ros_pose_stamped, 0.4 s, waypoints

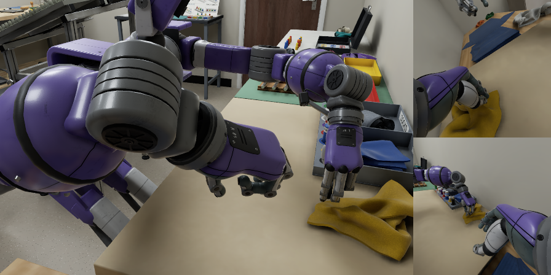R 465 -418 203, -14 40 -90, 86 50 9, 40, tips 15 19 125, 24 74 125, 6 74 125, -10 40 66. L 590 -186 59, 0 -3 -100, -11 99 -3, 0, tips 15 -44 124, 24 -51 126, 5 -50 125, -10 -43 57. Base. Camera 544 -778 455, -30 84 -45, 94 33 0
right_pose: {position: {x: 0.4645, y: -0.4177, z: 0.2028}, orientation: {x: -0.481, y: -0.849, z: -0.145, w: 0.165}}
right_gripper: {position: 0.0404}
right_thumb: {thumb_x: 0.0150, thumb_y: 0.0190, thumb_z: 0.1247}
right_index: {index_x: 0.0239, index_y: 0.0744, index_z: 0.1255}
right_middle: {middle_x: 0.0062, middle_y: 0.0744, middle_z: 0.1251}
right_ring: {ring_x: -0.0098, ring_y: 0.0400, ring_z: 0.0659}
left_pose: {position: {x: 0.5896, y: -0.1861, z: 0.0595}, orientation: {x: -0.053, y: 0.999, z: -0.014, w: 0.000}}
left_gripper: {position: 0.0000}
left_thumb: {thumb_x: 0.0153, thumb_y: -0.0438, thumb_z: 0.1235}
left_index: {index_x: 0.0243, index_y: -0.0509, index_z: 0.1257}
left_middle: {middle_x: 0.0049, middle_y: -0.0498, middle_z: 0.1246}
left_ring: {ring_x: -0.0099, ring_y: -0.0426, ring_z: 0.0570}
base: {forward: 0.0000, left: 0.0000, turn_left: 0.000}

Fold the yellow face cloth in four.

right_pose: {position: {x: 0.4647, y: -0.4178, z: 0.2028}, orientation: {x: -0.479, y: -0.851, z: -0.142, w: 0.163}}
right_gripper: {position: 0.0408}
right_thumb: {thumb_x: 0.0151, thumb_y: 0.0191, thumb_z: 0.1247}
right_index: {index_x: 0.0239, index_y: 0.0743, index_z: 0.1255}
right_middle: {middle_x: 0.0063, middle_y: 0.0750, middle_z: 0.1252}
right_ring: {ring_x: -0.0098, ring_y: 0.0400, ring_z: 0.0660}
left_pose: {position: {x: 0.5879, y: -0.1832, z: 0.0590}, orientation: {x: -0.019, y: 1.000, z: -0.005, w: 0.001}}
left_gripper: {position: 0.0392}
left_thumb: {thumb_x: 0.0153, thumb_y: -0.0182, thumb_z: 0.1236}
left_index: {index_x: 0.0256, index_y: -0.0725, index_z: 0.1263}
left_middle: {middle_x: 0.0055, middle_y: -0.0754, middle_z: 0.1258}
left_ring: {ring_x: -0.0099, ring_y: -0.0402, ring_z: 0.0653}
base: {forward: -0.0001, left: -0.0003, turn_left: 0.000}
